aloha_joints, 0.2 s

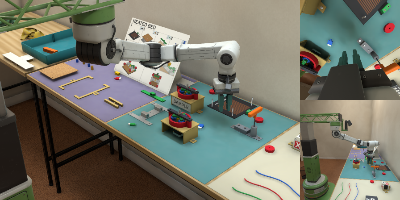R joints -23 66 79 90 -65 -101 -116, 782 -201 101, -1 1 -100, 81 -59 -1, 20. Torso joints 460. Base. Camera -407 -1126 934, 57 67 -47, 75 -66 -3
[-0.406, 1.144, 1.376, 1.574, -1.139, -1.756, -2.023, 0.21, 0.460, 0.000, 0.000, 0.000]

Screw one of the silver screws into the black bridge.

[-0.347, 1.108, 1.324, 1.464, -1.076, -1.737, -2.335, 0.21, 0.461, 0.000, 0.000, 0.000]
